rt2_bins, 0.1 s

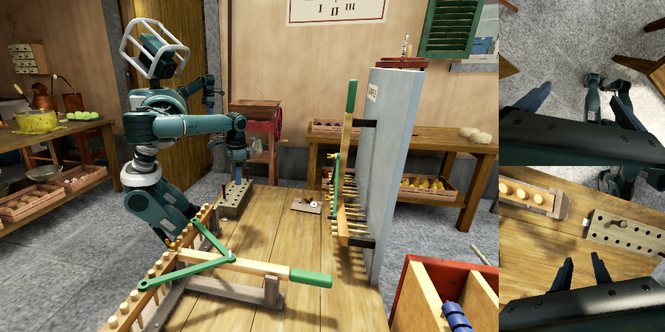R 286 -432 181, 0 0 -100, 3 100 0, 34. L 298 280 278, 0 0 -100, 0 -100 0, 110. Base. Camera 93 -1266 571, 26 89 -37, 96 -28 -1

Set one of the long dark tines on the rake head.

0 134 141 128 128 128 142 175 128 128 128 128 128 128 0 128 128 128
